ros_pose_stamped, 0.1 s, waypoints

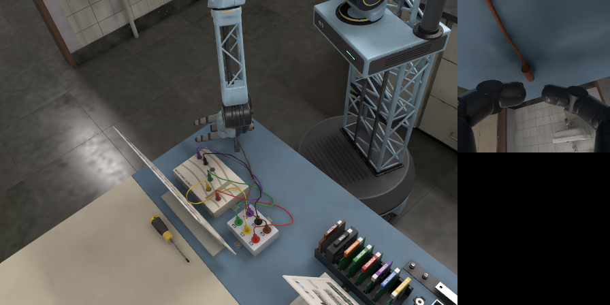R 596 58 34, -3 -57 -82, 96 -24 13, 16, tips 0 -21 158, 30 122 159, 0 19 160, -30 124 157. Base. Camera 817 1086 1157, -12 -63 -77, -93 34 -13
pose: {position: {x: 0.5960, y: 0.0583, z: 0.0341}, orientation: {x: 0.765, y: 0.572, z: -0.189, w: 0.229}}
gripper: {position: 0.0163}
thumb: {thumb_x: 0.0000, thumb_y: -0.0207, thumb_z: 0.1581}
index: {index_x: 0.0303, index_y: 0.1224, index_z: 0.1590}
middle: {middle_x: 0.0000, middle_y: 0.0188, middle_z: 0.1600}
ring: {ring_x: -0.0303, ring_y: 0.1242, ring_z: 0.1573}
base: {forward: 0.0000, left: 0.0000, turn_left: 0.000}

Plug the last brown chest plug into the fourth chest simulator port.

pose: {position: {x: 0.5922, y: 0.0596, z: 0.0081}, orientation: {x: 0.752, y: 0.588, z: -0.184, w: 0.233}}
gripper: {position: 0.0169}
thumb: {thumb_x: 0.0000, thumb_y: -0.0206, thumb_z: 0.1582}
index: {index_x: 0.0303, index_y: 0.1256, index_z: 0.1558}
middle: {middle_x: 0.0000, middle_y: 0.0187, middle_z: 0.1600}
ring: {ring_x: -0.0303, ring_y: 0.1247, ring_z: 0.1573}
base: {forward: 0.0000, left: 0.0000, turn_left: 0.001}
